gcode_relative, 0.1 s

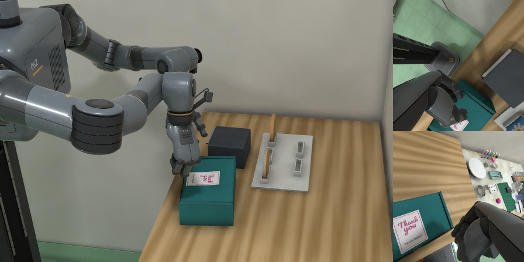R 444 -4 950, -35 28 -89, 47 -77 -43, 0, tips 23 44 80, 24 48 124, 6 44 75, -13 40 67. L 453 190 930, 70 -27 -66, 68 -4 73, 23, tips 17 -28 124, 25 -66 125, 6 -68 125, -13 -40 66. Base. Camera 727 -1244 1781, -16 85 -50, 99 16 -4

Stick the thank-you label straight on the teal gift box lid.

T1 G91 G1 X2.8 Y-9.3 Z4.8
T2 G91 G1 X-6.1 Y12.0 Z8.1 A0.0 B0.0 C0.0 S22.2
